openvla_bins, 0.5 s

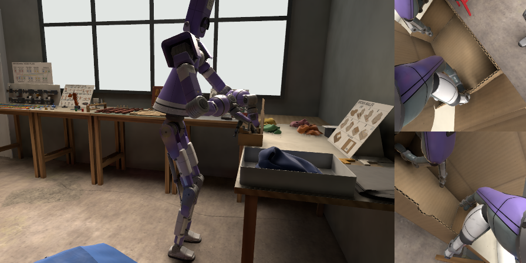R 270 28 1491, -11 99 -13, 97 7 -24, 96, tips 15 -9 124, 24 103 125, 9 101 125, -10 40 66. L 362 19 1659, 25 79 56, 6 -59 81, 53, tips 22 -35 124, 20 -48 116, -6 -159 93, -10 -38 58. Base. Camera 1165, 2 -98 -20

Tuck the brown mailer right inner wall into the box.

128 127 131 129 125 127 253 128 128 128 128 128 128 126 129 127 128 128 128 128 123 121 116 130 127 93 129 128 128 128 128 128 139 125 125 128 128 128 128 128 128
